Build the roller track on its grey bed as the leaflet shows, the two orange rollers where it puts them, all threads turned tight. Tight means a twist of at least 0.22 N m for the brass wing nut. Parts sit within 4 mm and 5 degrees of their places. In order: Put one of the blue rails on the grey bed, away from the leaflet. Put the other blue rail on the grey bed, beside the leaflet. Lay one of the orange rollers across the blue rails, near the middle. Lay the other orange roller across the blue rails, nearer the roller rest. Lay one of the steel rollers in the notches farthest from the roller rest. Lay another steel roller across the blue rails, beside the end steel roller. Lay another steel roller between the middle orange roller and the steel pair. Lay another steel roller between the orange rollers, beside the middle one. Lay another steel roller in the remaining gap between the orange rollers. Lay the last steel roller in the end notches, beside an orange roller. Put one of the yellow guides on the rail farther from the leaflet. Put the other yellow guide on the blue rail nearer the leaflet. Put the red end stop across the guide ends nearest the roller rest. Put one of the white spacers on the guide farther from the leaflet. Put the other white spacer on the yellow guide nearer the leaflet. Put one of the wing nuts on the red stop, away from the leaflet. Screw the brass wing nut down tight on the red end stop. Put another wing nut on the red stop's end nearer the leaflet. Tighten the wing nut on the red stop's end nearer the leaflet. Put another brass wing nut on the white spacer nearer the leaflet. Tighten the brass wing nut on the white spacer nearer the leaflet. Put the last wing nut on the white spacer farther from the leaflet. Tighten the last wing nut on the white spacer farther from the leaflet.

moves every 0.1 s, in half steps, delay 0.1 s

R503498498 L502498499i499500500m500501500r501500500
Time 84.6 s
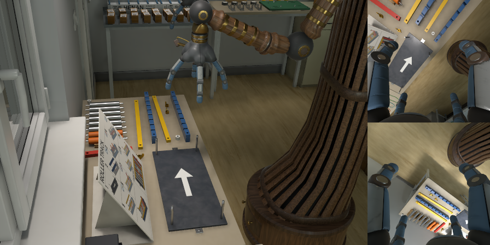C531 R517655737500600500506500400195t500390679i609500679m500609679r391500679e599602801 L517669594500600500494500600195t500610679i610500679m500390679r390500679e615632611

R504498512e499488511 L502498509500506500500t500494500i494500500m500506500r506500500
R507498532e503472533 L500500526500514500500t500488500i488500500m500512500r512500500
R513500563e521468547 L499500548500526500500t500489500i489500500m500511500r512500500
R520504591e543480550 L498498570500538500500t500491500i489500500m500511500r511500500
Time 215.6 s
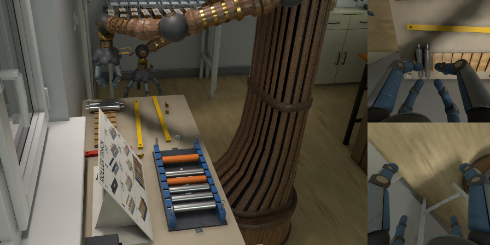C531 R447786795500600500535500406195t500390679i609500679m500609679r391500679e538666810 L418710675500600500582500443049t500535679i534500679m500466679r466500679e495619607

R502550499e491546495 L502550499e500548513
R502542499e495544496 L503542498e500544510
R502536499e495542496 L503536498e499542508
R502534499e495540496 L504536499e499540508
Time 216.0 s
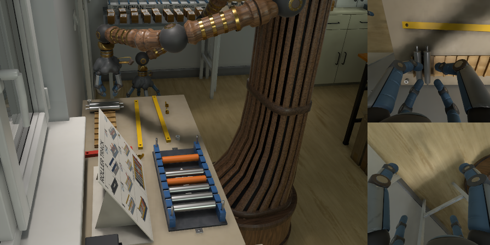C531 R447797795500600500535500406195t500390679i609500679m500609679r391500679e537675810 L417720675500600500582500443049t500535679i534500679m500466679r466500679e496629607

R503534500e493540498 L504536499e499538508
R503530500e496538501 L502528499e498536507
R502516499e498526504 L502514499e496524505
hold
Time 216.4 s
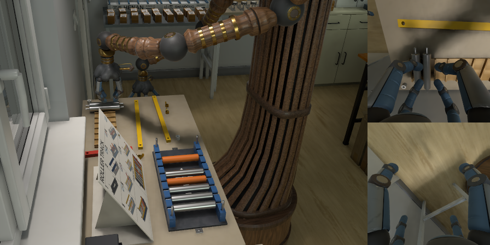C531 R447803795500600500535500406195t500390679i609500679m500609679r391500679e538683811 L417727675500600500582500443049t500535679i534500679m500466679r466500679e495636607

hold
hold
R502498499
Lt500499500i499500500r501500500
L497488500t500498499i497500499m500502499r503500499
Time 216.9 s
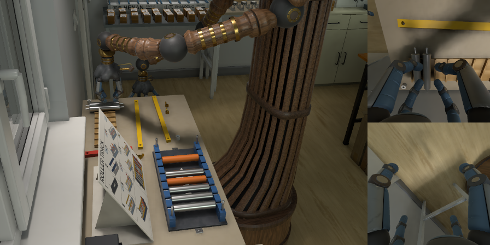C531 R447803795500600500535500406195t500390679i609500679m500609679r391500679e538683811 L417726675500600500582500443049t500535679i534500679m500466679r466500679e495636607

L490474497t500499500i500499500m500500501r501500500
L486474498t500498499i498500499m500502499r503500499
L486484498500498500500t500494498i492500497m500509497r509500497
L487494500t500501500i501500500m501500500r500501500
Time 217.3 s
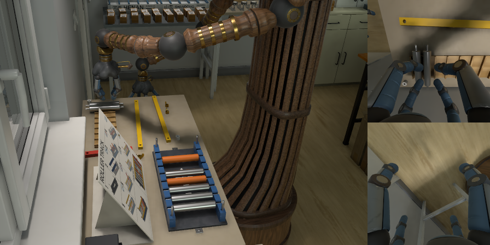C531 R447803795500600500535500406195t500390679i609500679m500609679r391500679e538683811 L415723675500600500582500443046t500533678i532500678m500467678r468500678e494634609

L487500500500498500500t500500501i499500500m500501500r501500500
L486512501t500503502i504500502m500496502r495500502
L486524501t500500501i501500501m500498501r497500501
L490522500i501500501r498500501
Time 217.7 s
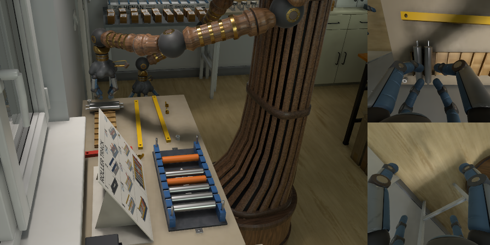C531 R447803795500600500535500406195t500390679i609500679m500609679r391500679e538683811 L412723676500600500583500444043t500532679i531500678m500469678r470500678e494634613

L497510500
hold
hold
hold
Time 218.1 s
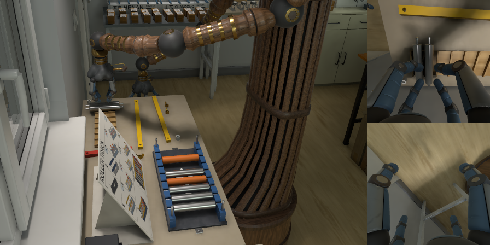C531 R447803795500600500535500406195t500390679i609500679m500609679r391500679e538683811 L410727676500600500583500444045t500532679i532500679m500468679r468500679e494635616

hold
hold
L504498499
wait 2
L503512498
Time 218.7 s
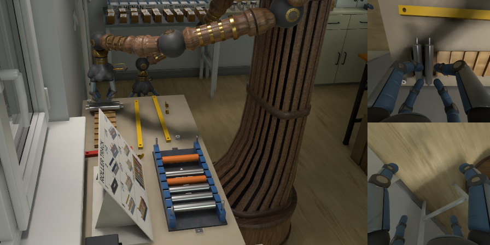C531 R447803795500600500535500406195t500390679i609500679m500609679r391500679e538683811 L410727676500600500583500444045t500532679i532500679m500468679r468500679e494635616

L505528496
L506536498
L504536499500502500500
L504528499
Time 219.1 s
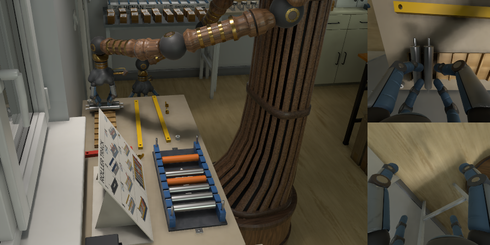C531 R447803795500600500535500406195t500390679i609500679m500609679r391500679e538683811 L410734675500600500582500443045t500532679i532500679m500468679r468500679e495639619

L503522498
L503518498
L504520499
L503514500i502499501
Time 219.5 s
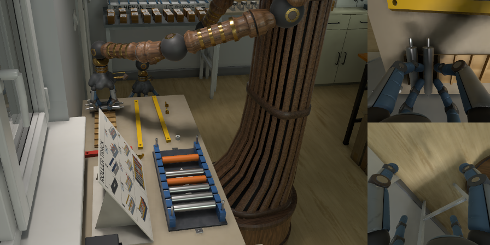C531 R447803795500600500535500406195t500390679i609500679m500609679r391500679e538683811 L410738675500600500582500443044t500532679i531500678m500469678r468500679e496641620

L503502500
hold
hold
Lt500495500i495500500m500504500r505500500
hold
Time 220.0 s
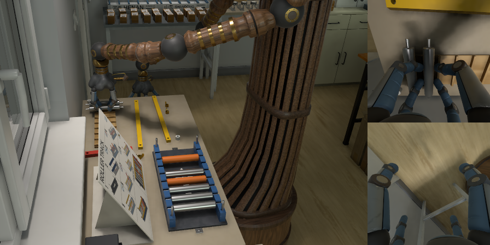C531 R447803795500600500535500406195t500390679i609500679m500609679r391500679e538683811 L410739675500600500582500443044t500532679i532500679m500468678r468500679e496641621

L503504500t500495500i495500500m500504500r505500500
Lt500497498i496500498m500504498r504500498
Lt500493496i489500495m500510495r510499495
Lt500489494i483500491m500516492r516499491
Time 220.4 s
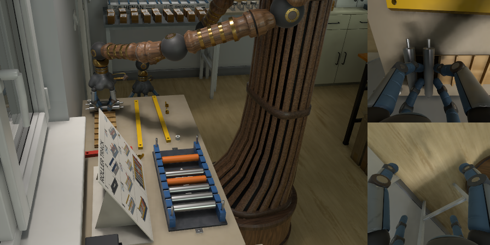C531 R447803795500600500535500406195t500390679i609500679m500609679r391500679e538683811 L410739675501600500582499443039t500529679i529500679m501471679r471501679e496641622

Lt500488495m499515493r516498492
L503502498t500489495i486503493m497513494r514497493
Li488505495m495511495r512496495
Li488507495
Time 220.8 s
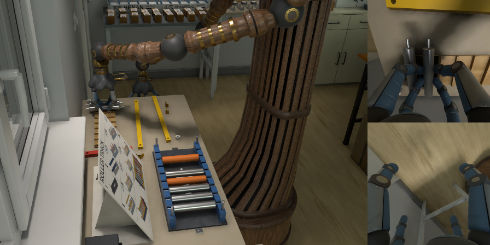C531 R447803795500600500535500406195t500390679i609500679m500609679r391500679e538683811 L410739675501600500582500443034t500527678i525497677m503474677r475502677e496641621

Lr511495495
hold
Li488508494m494512494
L503500498
L503498498i488509494m493512494r511494494
L503496498
L503494498t500489494i488510494r511493494e496492508
L503492500
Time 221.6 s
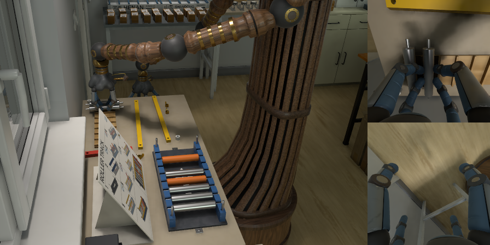C531 R447803795500600500535500406195t500390679i609500679m500609679r391500679e538683811 L410739675500600500582500443034t500527678i525497677m502474677r475502677e496641621

L508486494i488511494m493511494
L519480483
L532472463i488512494m492512495r512492495
L547466443
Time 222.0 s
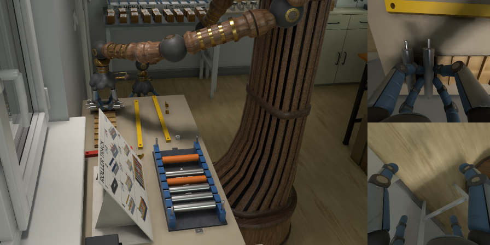C531 R447803795500600500535500406195t500390679i609500679m500609679r391500679e538683811 L413736673500600500582500443033t500527678i525497677m502474677r475502677e496640616

L559464429e517498391
L566466422m491512494r512491494e525494388
L567466420e529494394
L566466419e536496402
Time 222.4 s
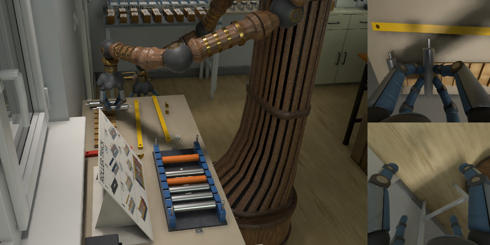C531 R447803794500600500535500406195t500390679i609500679m500609679r391500679e538683811 L425729658499600500582501443034t500527678i526498677m502474677r475502677e500640591

L566464419e539494407
L566466419e543492411
L565466417m490512494r512490494e545490415
L564466416e551490418
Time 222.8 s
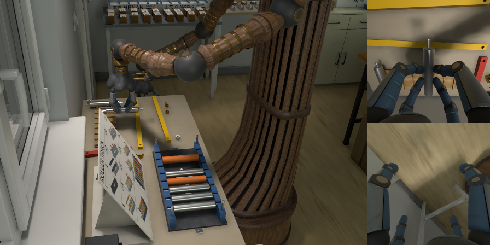C531 R447803795500600500535500406195t500390679i609500679m500609679r391500679e538683811 L441721639499600500582501443034t500527678i526498677m502474677r475502677e513638563

L567468416e553486421
L565466417
L564466416t501489495m489512493r512489493
L564468416
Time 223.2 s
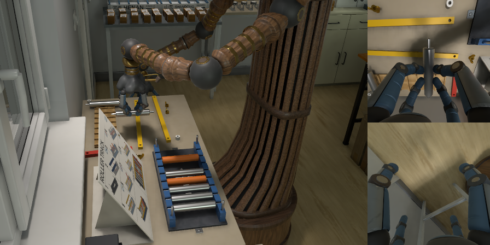C531 R447803795500600500535500406195t500390679i609500679m500609679r391500679e538683811 L453715623499600500582501443034t500527678i526498677m502474677r475502677e523636549

L565474414e568484435
L565480414e572482437
L567488413e579490442
L569496412e583492447
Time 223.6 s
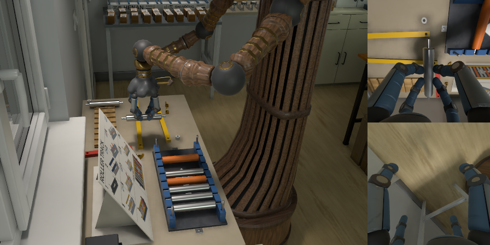C531 R447803795500600500535500406195t500390679i609500679m500609679r391500679e537683811 L468710603499600500582501443034t500527678i525497677m502474677r475502677e544633530

L568502415e585490450
L568510415
L567518416
L566524419
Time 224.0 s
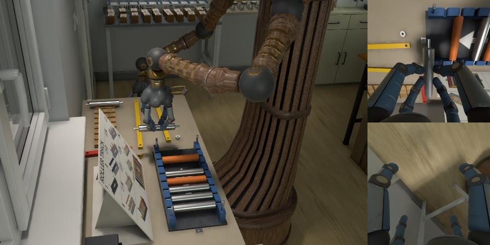C531 R447803795500600500535500406195t500390679i609500679m500609679r391500679e537683811 L481712587500600500582501443034t500527678i525497677m502474677r475502677e560632522

L566530422e589502474
L565532420e589496477
L559532426e579498485
L554530436499500498500e567498489
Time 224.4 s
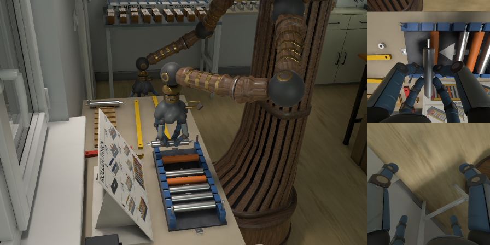C531 R447803794500600500535500406195t500390679i609500679m500609679r391500679e537683811 L495719569500600500582500443034t500527678i525497677m502474677r475502677e581632516

L544526449
L534520459
L525518470
L520518477
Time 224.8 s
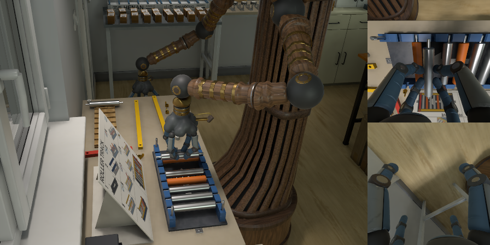C531 R447803794500600500535500406195t500390679i609500679m500609679r391500679e537683811 L503725559500600500582500443034t500527678i525497677m502474677r475502677e594633514

L515516483
L507508492
L502502499
hold
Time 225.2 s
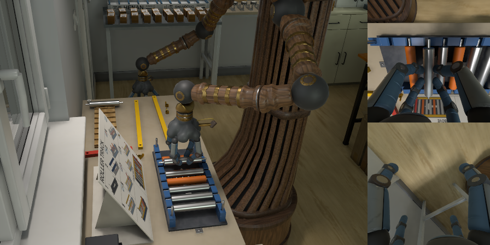C531 R447803794500600500535500406195t500390679i609500679m500609679r391500679e537683811 L506728556500600500582500443034t500527678i525497677m502474677r475502677e598634514

Lt501489494
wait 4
L501498502
hold
hold
hold
L502510503
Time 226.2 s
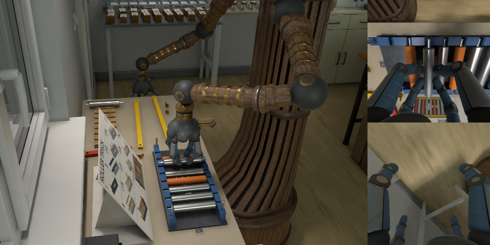C531 R447803794500600500535500406195t500390679i609500679m500609679r391500679e537683811 L505728556501600500582500443034t500527678i525497677m502474677r475501677e598634514

L502520506
L504522505t501489494
L504518502500498500500t501489494
L503518500t501489494
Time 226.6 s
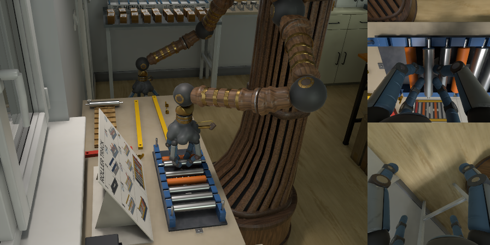C531 R447803794500600500535500406195t500390679i609500679m500609679r391500679e537683811 L506732557501600500582500443034t500527677i525497677m502474677r475501677e597636515

L501516502500500500500t501489494
L501508502t501489494
Lt501489495
L502500499t501489495
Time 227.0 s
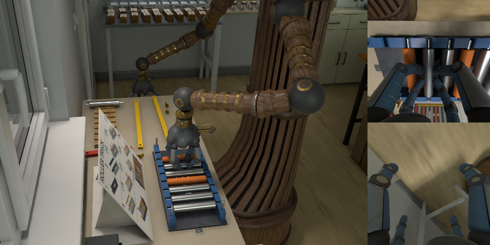C531 R447803794500600500535500406195t500390679i609500679m500609679r391500679e537683811 L506735557501600500583499444033t500527677i526497677m502474677r475501677e597638516

Lt501489495
Lt501492496i491504496m496510496r509492496
Lt500497499i497503499m497503499r503497499
L503498500t500501500i501500500m500499500r499500500
L503496500t500502500i501501500m499499500
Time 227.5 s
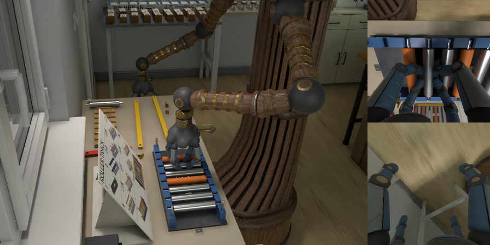C531 R447803794500600500535500406195t500390679i609500679m500609679r391500679e537683811 L506735557501600500583499444034t500527678i526496677m503473677r475502677e597638516

L501494502t500502500i502501500m499498500r498499500
L494480512t500502500i502501500m499498500r497499500
L484464528t500502500i503501500m499497500r497499500
L468452550m500499500e446484499
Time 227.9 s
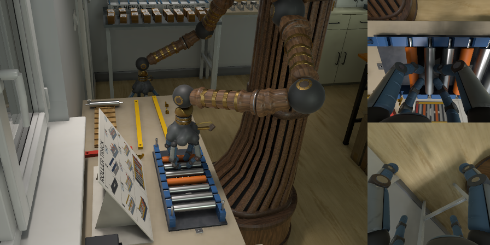C531 R447803794500600500535500406195t500390679i609500679m500609679r391500679e537683811 L505732559501600500583499444039t500530678i528497677m502471677r471502678e597637516

L456448567m500499500r498499500
L449446577t500502501i503501501m499498501r497499501
L448446580i503502501m499497501r497499501
L447448581t500502501i503502501m498497501r497499501e406490519
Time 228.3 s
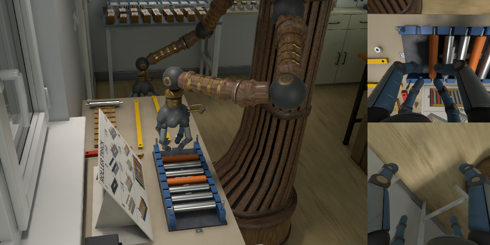C531 R447803795500600500535500406195t500390679i609500679m500609679r391500679e537683811 L494721574501600500583499444043t500532678i531498678m502469678r469501678e582635516

L445452583t500502500e404492526
L443460584e402494533
L443466587m500499500e401494538
L439472588e401498546
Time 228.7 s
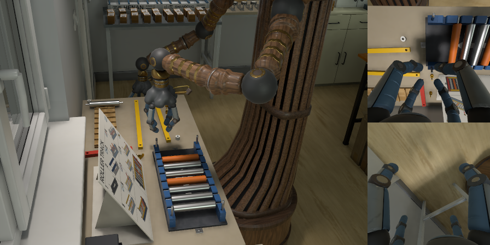C531 R447803794500600500535500406195t500390679i609500679m500609679r391500679e537683811 L482711592501600500583499444047t500534679i533500678m500467678r467500678e562633522

L436480587i501500500e401504556
L435494586e407504559
L435502586e412506563
L436512584e418510568
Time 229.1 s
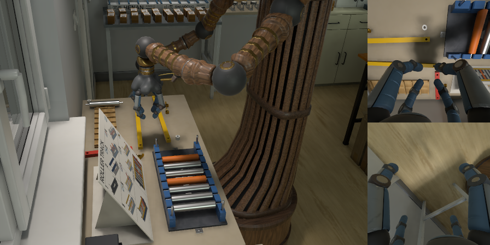C531 R447803795500600500535500406195t500390679i609500679m500609679r391500679e537683811 L467708611502600500583499444048t500534679i534500679m500466678r467500678e540633533

L435520583e422510573
L434524581
L434524581
L435522583
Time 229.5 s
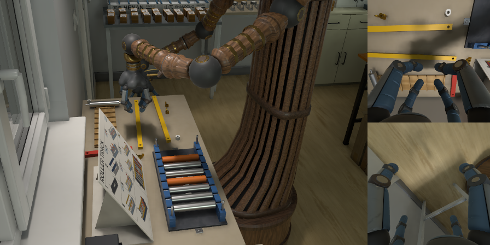C531 R447803795500600500535500406195t500390679i609500679m500609679r391500679e537683811 L450713632502600500583498444048t500534679i534500679m500466678r467500678e518636554

L435520583501500504500e439504588
L435518583e441498591
L432516582e446500597
L433516584e451502603
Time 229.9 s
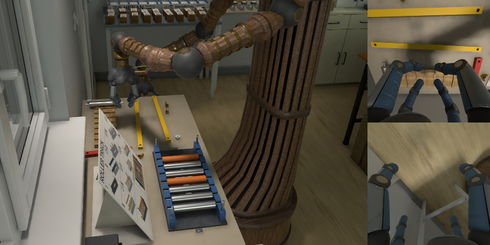C531 R447803795500600500535500406195t500390679i609500679m500609679r391500679e538683811 L437717648502600500583498444048t500534679i534500679m500466678r467500678e508636569

L433514584e456496607
L435514583e459496615
L435514583e467496621
L442514575e473496619
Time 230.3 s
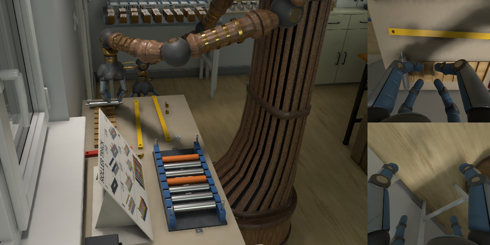C531 R447803795500600500535500406195t500390679i609500679m500609679r391500679e538683811 L422721667502600500583498444048t500534679i534500679m500466678r467500678e498635593

L448512563e483494612
L458510547
L470508536
L477512525
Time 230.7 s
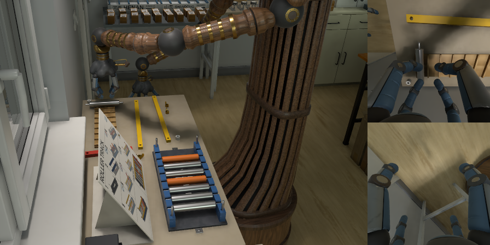C531 R447803795500600500535500406195t500390679i609500679m500609679r391500679e538683811 L412724681502600500583499444048t500534679i534500679m500466678r467500678e494634617

L483514518
L492510509
L498504501
hold
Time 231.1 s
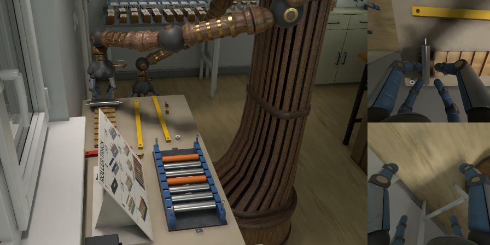C531 R447803795500600500535500406195t500390679i609500679m500609679r391500679e538683811 L408726685501600500583499444048t500534679i534500679m500466678r467500678e494634628

hold
hold
hold
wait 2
L505496496
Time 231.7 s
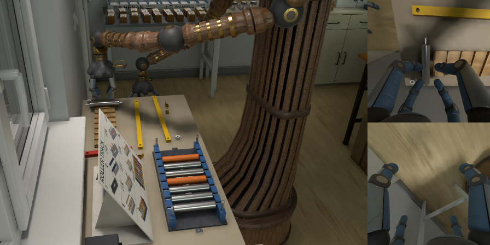C531 R447803795500600500535500406195t500390679i609500679m500609679r391500679e538683811 L408727684500600500583500444048t500534679i534500679m500466678r467500678e494634627

hold
hold
hold
L504510502t500499500i499500500m500501500r501500500
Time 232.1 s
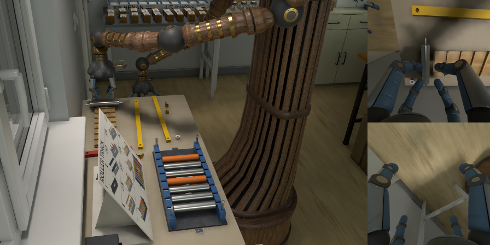C531 R447803795500600500535500406195t500390679i609500679m500609679r391500679e538683811 L408726684500600500583500444048t500534679i534500679m500466678r467500678e494635627

L504524505t500495499i493500498m500506498r507500498
L503530508t500499500i499500500m500501500r501500500
L504530505t500495498i493500497m500507497r507500497
L505528504t500501501i502500501m500498501r498500501
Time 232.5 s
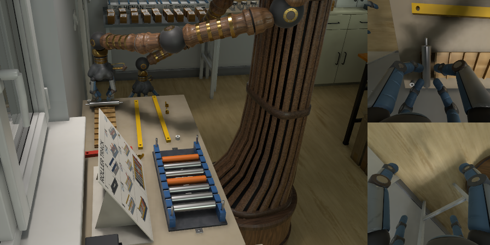C531 R447803795500600500535500406195t500390679i609500679m500609679r391500679e538683811 L408732686501600500583500444043t500531678i531500678m500469678r470500678e495637632

L504526502
L503522500r496500502
L504520499
L505512496
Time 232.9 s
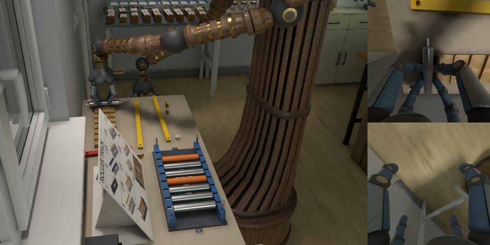C531 R447803795500600500535500406195t500390679i609500679m500609679r391500679e538683811 L408737686501600500583500444044t500532679i532500678m500468678r469500678e496639636

hold
hold
Lt500501500
Lt500495500i496501500m500504500r504500500
L504502499
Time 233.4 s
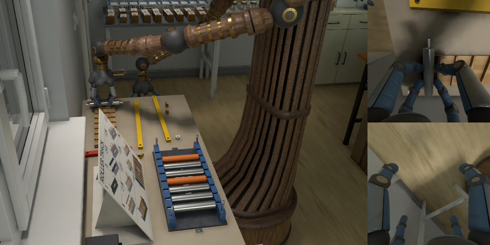C531 R447803795500600500535500406195t500390679i609500679m500609679r391500679e538683811 L408739686500600500583500444043t500531679i532500679m500468678r469500679e496640637

L504504499i495500500m500504500r505500500
Lt500498499i496500499m500503499r503500499
Lt500493496i490500495m500510495r509500495
L506506498t500489494i484500492m500516492r515499492
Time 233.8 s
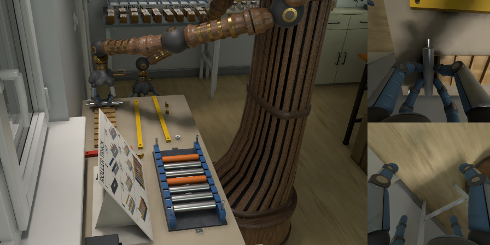C531 R447803795500600500535500406195t500390679i609500679m500609679r391500679e538683811 L408739686501600500583500444038t500528679i530499679m501471678r472501678e496640638

Lt500489494i483501491m499516492r515499492
Li485503493m497513494r512497494
L504500499i487505494m495512494
L503498498t500491496i488506495r510496496
hold
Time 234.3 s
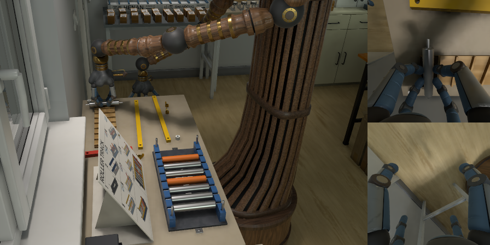C531 R447803795500600500535500406195t500390679i609500679m500609679r391500679e538683811 L408739686501600500583500444033t500526677i526497677m503474677r475502676e496640638

L506496498i488507495r510495496
L506494498
L503492498i488508494m494511495r511494495
L510486493
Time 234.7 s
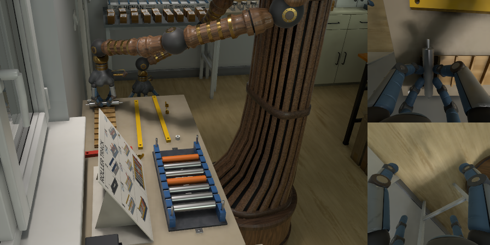C531 R447803795500600500535500406195t500390679i609500679m500609679r391500679e538683811 L408739686500600500583500444033t500527677i526497677m503474676r475502677e496640637

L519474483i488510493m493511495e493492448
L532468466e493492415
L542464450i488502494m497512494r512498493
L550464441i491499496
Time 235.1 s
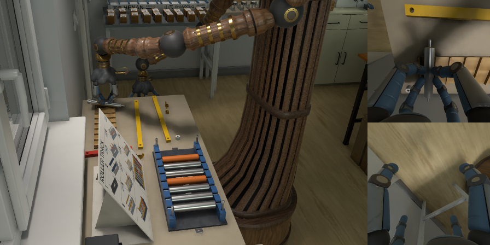C531 R447803795500600500535500406195t500390679i609500679m500609679r391500679e538683811 L413734682500600500583500444025t500519674i519504673m502475676r475503677e495639624

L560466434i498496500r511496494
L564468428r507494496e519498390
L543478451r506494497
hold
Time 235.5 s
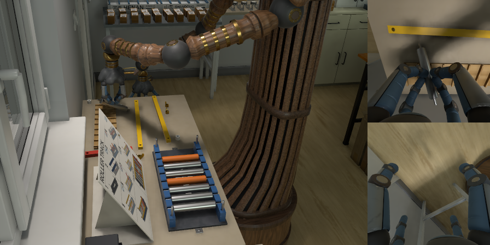C531 R447803794500600500535500406195t500390679i609500679m500609679r391500679e538683811 L424728668499600500583501444022t500518673i514500672m503475676r481507673e498639597

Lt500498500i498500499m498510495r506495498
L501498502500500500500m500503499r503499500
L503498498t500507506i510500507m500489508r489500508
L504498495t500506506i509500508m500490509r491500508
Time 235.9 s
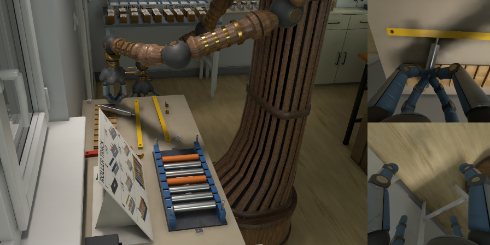C531 R447803795500600500535500406195t500390679i609500679m500609679r391500679e538683811 L425727667499600500583501444013t500518675i515500673m500484673r486500673e499639594

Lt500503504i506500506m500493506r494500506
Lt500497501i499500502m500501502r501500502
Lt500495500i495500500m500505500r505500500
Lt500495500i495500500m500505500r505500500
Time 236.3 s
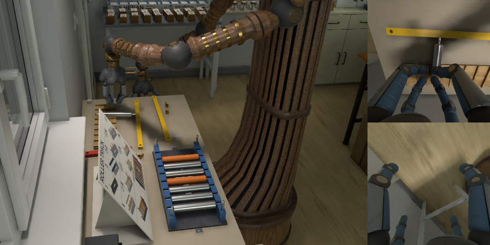C531 R447803795500600500535500406195t500390679i609500679m500609679r391500679e538683811 L425727667499600500583501444022t500520679i521500679m500478679r480500679e499639594

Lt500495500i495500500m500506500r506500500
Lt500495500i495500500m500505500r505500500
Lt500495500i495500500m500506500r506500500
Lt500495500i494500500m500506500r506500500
